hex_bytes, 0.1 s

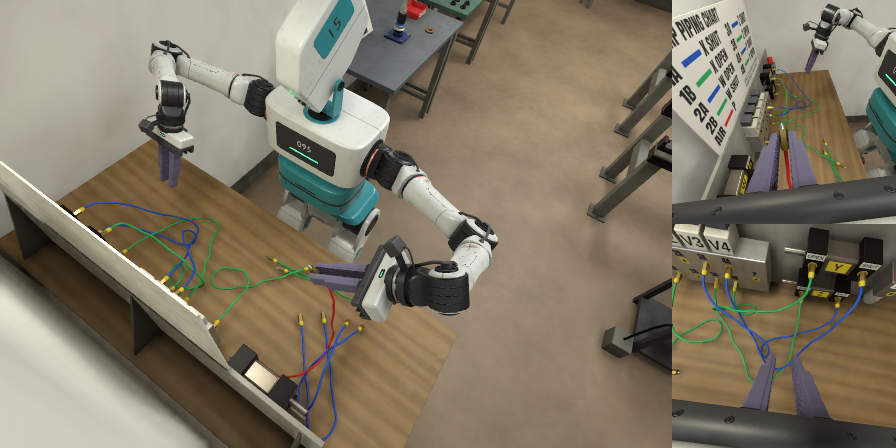R -410 854 719, -21 93 -29, -83 -1 56, 26. L 29 653 332, -74 57 36, 44 0 90, 15. Base. Camera 1095, 8 82 57, 100 -9 0

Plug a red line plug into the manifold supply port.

800800800800800800CCB8DA82A787801868805FFB800800800
